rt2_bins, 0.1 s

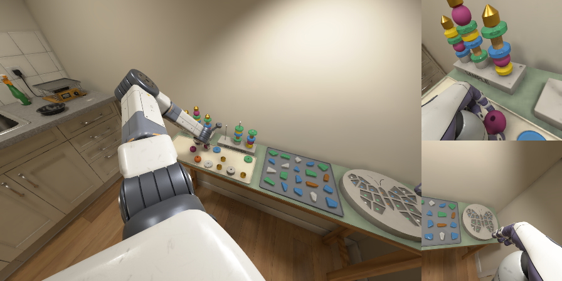R 477 31 424, 0 0 -100, 100 0 0, 96, tips 15 -12 123, 21 106 124, 4 106 125, -13 107 122, -28 104 102. L 367 669 26, 33 2 -94, 7 -100 0, 21, tips 15 -22 125, 15 -71 125, 6 -44 74, -10 -40 65, -21 -39 59. Base. Head 63 40. Camera 89 76 609, 35 68 -64, 89 -46 0

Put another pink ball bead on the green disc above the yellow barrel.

0 128 128 128 128 128 128 0 128 128 128 128 128 128 128 128 128 128 128 128 128 128 128 128 128 129 128 128 128 242 128 127 128 128 129 128 128 128 128 128 128 128 128 128 128 128 128 128 128 128
